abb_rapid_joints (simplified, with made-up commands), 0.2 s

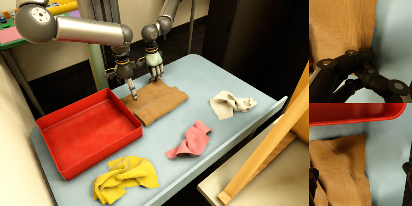R joints 57 27 -112 110 -64 -40 -11, 280 -102 57, 0 0 -100, -100 0 0, 126, tips 0 -73 146, 23 102 129, 0 71 147, -23 102 129. L joints -5 26 -50 110 -38 -80 92, 272 71 35, 14 0 -99, -99 -1 -14, 0, tips 0 -1 140, 23 6 142, 0 -10 149, -23 6 142. Torso joints 916. Base. Camera 974 -440 714, -58 41 -70, 60 80 -2
T_ROB_R: MoveAbsJ [57.3,27.0,-111.9,110.1,-63.7,-39.7,-10.6], v10, fine, tool0;
T_ROB_R: g_MoveTo 126.1;
T_ROB_R: Set_thumb [0.0,-73.2,145.6];
T_ROB_R: Set_index [23.0,101.9,129.2];
T_ROB_R: Set_middle [0.0,70.9,147.1];
T_ROB_R: Set_ring [-23.0,102.4,129.2];
T_ROB_L: MoveAbsJ [-4.6,25.7,-49.8,109.6,-37.7,-79.9,92.0], v10, fine, tool0;
T_ROB_L: g_MoveTo 0.0;
T_ROB_L: Set_thumb [0.0,-0.9,140.2];
T_ROB_L: Set_index [23.0,5.9,141.6];
T_ROB_L: Set_middle [0.0,-9.6,149.3];
T_ROB_L: Set_ring [-23.0,5.7,142.0];
Set_torso [916.0];
Set_base [0.0,0.0,0.0];

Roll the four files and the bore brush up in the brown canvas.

T_ROB_R: MoveAbsJ [57.3,27.0,-111.9,110.0,-63.6,-39.6,-10.7], v10, fine, tool0;
T_ROB_R: g_MoveTo 109.2;
T_ROB_R: Set_thumb [0.0,-63.5,145.0];
T_ROB_R: Set_index [23.0,102.3,128.9];
T_ROB_R: Set_middle [0.0,60.9,146.5];
T_ROB_R: Set_ring [-23.0,102.6,128.9];
T_ROB_L: g_MoveTo 0.4;
T_ROB_L: Set_thumb [0.0,-10.8,134.2];
T_ROB_L: Set_index [23.0,6.7,141.1];
T_ROB_L: Set_middle [0.0,9.2,141.4];
T_ROB_L: Set_ring [-23.0,6.7,141.4];
